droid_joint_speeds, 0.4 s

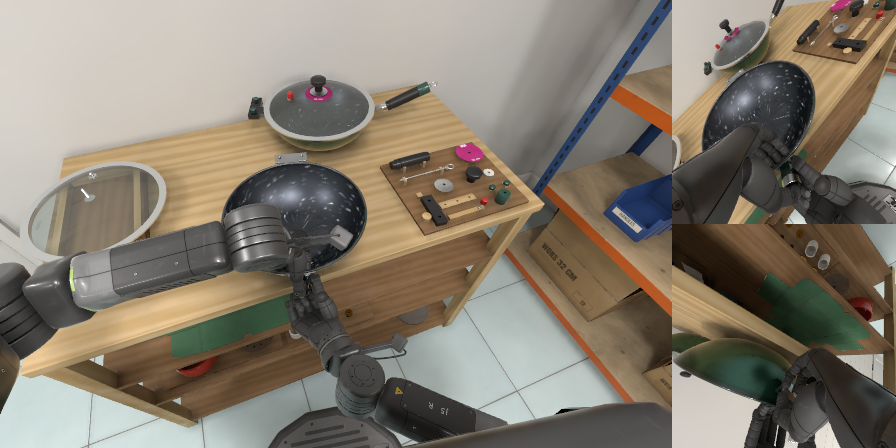R joints -4 20 -55 107 -64 -38 -93, 384 -13 71, 89 20 41, 35 29 -89, 0, tips 18 35 106, 18 56 108, 6 43 74, -10 40 66, -21 39 60. L joints 59 25 -82 114 40 -86 78, 367 -3 90, -23 -7 -97, -96 17 21, 42, tips 15 -17 124, 21 -76 125, 4 -72 125, -12 -71 122, -27 -71 109. Torso joints 387. Base. Head -10 52. Camera 64 -13 632, 60 -11 -79, -17 -98 0

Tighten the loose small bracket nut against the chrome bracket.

[0.00, 0.00, 0.00, 0.00, 0.00, 0.00, 0.00, 1.00, 0.000, 0.006, -0.002, 0.000, 0.001, -0.004, 0.000, 0.000, -0.008, 0.000, 0.000, -0.006, 0.000, 0.000, -0.008, 0.00, 0.00, 0.00, 0.00, 0.00, 0.00, 0.00, 0.71, 0.000, 0.000, 0.000, 0.000, 0.000, 0.000, 0.000, 0.000, 0.000, 0.000, 0.000, 0.000, 0.000, 0.000, 0.000, 0.000, 0.000, 0.000, 0.000, 0.00, 0.00]
